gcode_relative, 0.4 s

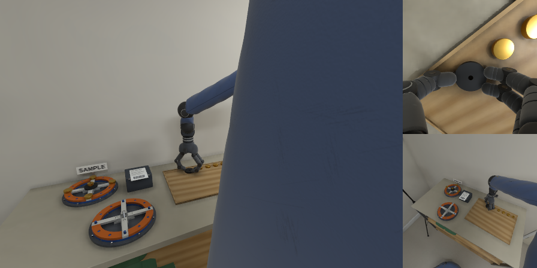R 914 -218 11, 0 -1 -100, -77 -63 1, 43, tips 0 -34 159, 15 32 160, -15 32 160. Base. Camera 64 229 491, 82 -51 -26, -53 -85 -1

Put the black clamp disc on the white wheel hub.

G91 G1 X0.5 Y0.0 Z14.0 A0.0 B0.0 C0.0 S28.5
